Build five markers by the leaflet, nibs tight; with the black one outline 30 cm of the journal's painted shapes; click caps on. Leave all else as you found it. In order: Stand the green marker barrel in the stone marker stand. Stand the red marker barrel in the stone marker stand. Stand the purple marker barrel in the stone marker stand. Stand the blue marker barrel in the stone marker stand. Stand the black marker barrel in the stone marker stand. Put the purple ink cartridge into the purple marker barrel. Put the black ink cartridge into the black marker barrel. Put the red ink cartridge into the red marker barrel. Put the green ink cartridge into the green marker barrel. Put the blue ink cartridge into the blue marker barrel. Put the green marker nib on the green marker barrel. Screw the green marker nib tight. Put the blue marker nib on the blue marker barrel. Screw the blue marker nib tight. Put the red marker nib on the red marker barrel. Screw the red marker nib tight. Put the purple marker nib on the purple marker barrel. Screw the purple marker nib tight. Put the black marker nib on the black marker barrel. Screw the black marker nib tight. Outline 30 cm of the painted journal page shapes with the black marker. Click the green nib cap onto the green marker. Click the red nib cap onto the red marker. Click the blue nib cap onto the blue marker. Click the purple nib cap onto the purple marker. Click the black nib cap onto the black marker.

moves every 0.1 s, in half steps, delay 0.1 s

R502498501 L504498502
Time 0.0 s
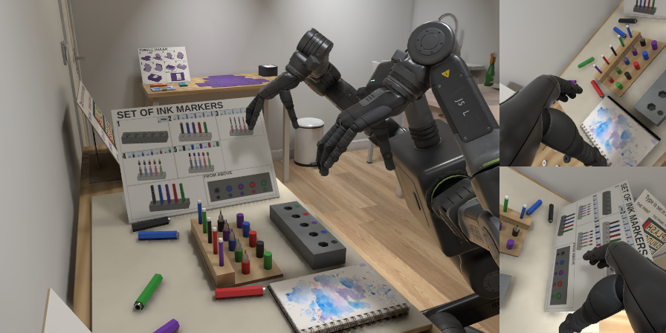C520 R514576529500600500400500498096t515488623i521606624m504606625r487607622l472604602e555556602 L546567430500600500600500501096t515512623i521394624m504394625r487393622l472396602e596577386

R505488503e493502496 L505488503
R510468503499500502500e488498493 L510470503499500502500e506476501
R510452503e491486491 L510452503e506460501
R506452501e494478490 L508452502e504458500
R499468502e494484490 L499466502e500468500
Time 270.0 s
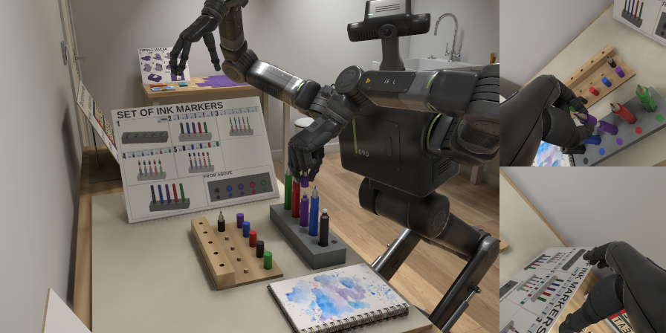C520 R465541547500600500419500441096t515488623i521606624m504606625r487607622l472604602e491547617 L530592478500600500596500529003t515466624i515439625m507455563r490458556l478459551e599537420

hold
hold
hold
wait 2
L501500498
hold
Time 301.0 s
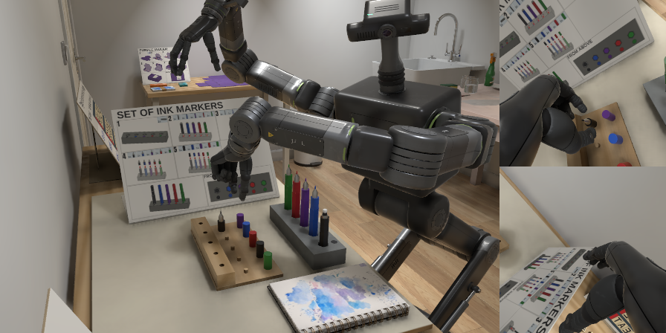C520 R464541547500600500419500441096t515488623i521606624m504606625r487607622l472604602e491547617 L490604484501600499551499414014t515474624i516432625m507457574r490459566l478461559e569563428

L456544505499466502500e481508517
L469542506499472502500e486506513
L482538504499482502500
L495534502500490500500
L500522500
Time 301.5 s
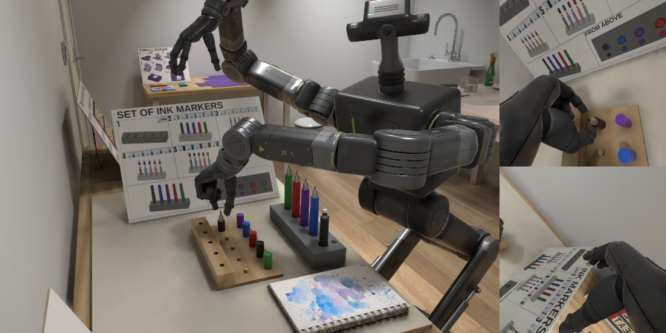C520 R465541547500600500419500441096t515488623i521606624m504606625r487607622l472604602e491547617 L481615485500600499570499428014t515474624i516432625m507457574r490459566l478461559e565565432

L503510499
hold
hold
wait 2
L504510500501502503500
L504522502t500498500i500502500
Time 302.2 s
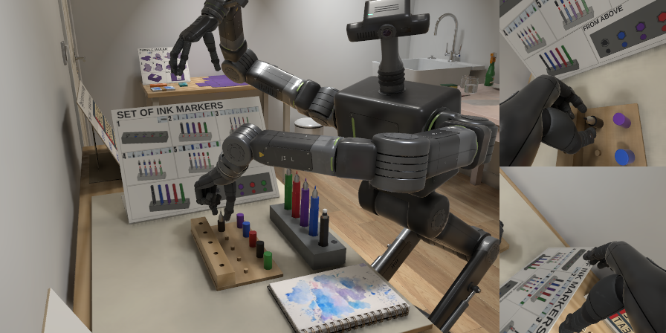C520 R465541547500600500419500441096t515488623i521606624m504606625r487607622l472604602e491547617 L481617485501600499570499429014t515474624i516432625m507457574r490459566l478461559e565566432

L504528502t500493500i500508500
L502522501t500496500i500506500
L503512499t500495499i500506499m500500499
Lt499500500i500502500m500499500
Lt500502500i500501500
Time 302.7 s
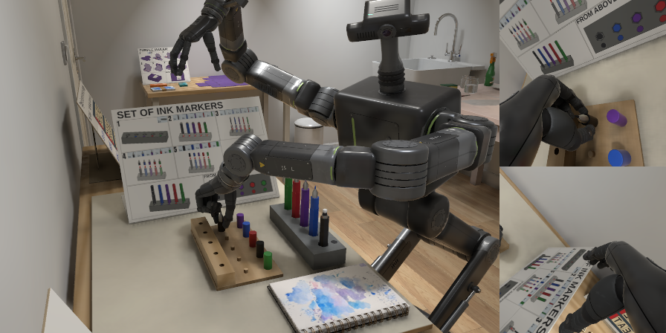C520 R465541547500600500419500441096t515488623i521606624m504606625r487607622l472604602e491547617 L481622486499600500570500428007t515469624i516438625m507457574r490459566l478461559e565570431

Lt500496499i501507498m499500500
Lt501488497i502513496m500500497r500500497l501500497
Lt502484495i503516494
Lm500500497
Lt501484495m500500497r500500497l501500498
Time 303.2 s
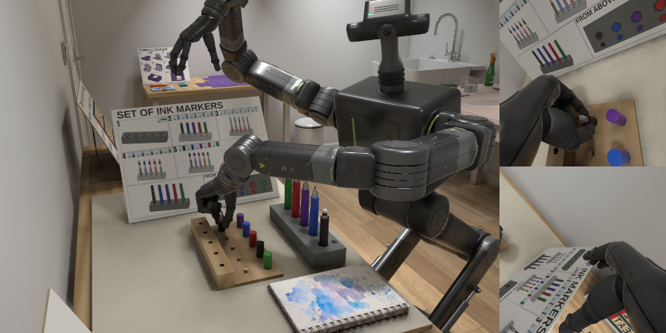C520 R465541547500600500419500441096t515488623i521606624m504606625r487607622l472604602e491547617 L481623486500600500570500428004t515468624i516441625m507456572r490459563l479461557e565570431

Lm500500497l500500498
Lm500500497r500500497l500500498
Lm500500497r500500497l500500498
hold
Lt502485495m500500497r499499497l500499498
